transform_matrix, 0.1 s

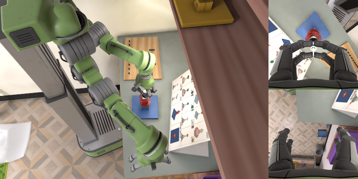R 192 -622 262, 0 0 -100, 98 -18 0, 126, tips 18 -74 147, 18 74 147, -18 74 147, -18 -74 147. L 325 -280 183, 0 0 -100, -42 91 0, 0, tips 19 7 130, 18 -8 130, -18 -6 130, -18 8 130. Base. Camera 110 -768 1062, 16 51 -85, 92 -38 -5
right matrix: 0.185 0.983 -0.004 0.192 0.983 -0.185 0.002 -0.622 0.002 -0.004 -1.000 0.262; gripper: 0.126; thumb: 0.018 -0.074 0.147; index: 0.018 0.074 0.147; middle: -0.018 0.074 0.147; ring: -0.018 -0.074 0.147
left matrix: -0.908 -0.419 0.001 0.325 -0.419 0.908 -0.002 -0.280 0.000 -0.002 -1.000 0.183; gripper: 0.000; thumb: 0.019 0.007 0.130; index: 0.018 -0.008 0.130; middle: -0.018 -0.006 0.130; ring: -0.018 0.008 0.130
base: 0.000 0.000 0.000

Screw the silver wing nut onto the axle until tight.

right matrix: 0.185 0.983 -0.003 0.192 0.983 -0.185 0.002 -0.623 0.002 -0.003 -1.000 0.262
left matrix: -0.981 -0.195 0.000 0.324 -0.195 0.981 -0.001 -0.280 0.000 -0.001 -1.000 0.183; thumb: 0.019 -0.004 0.122; index: 0.018 0.010 0.117; middle: -0.018 0.012 0.117; ring: -0.018 -0.011 0.117
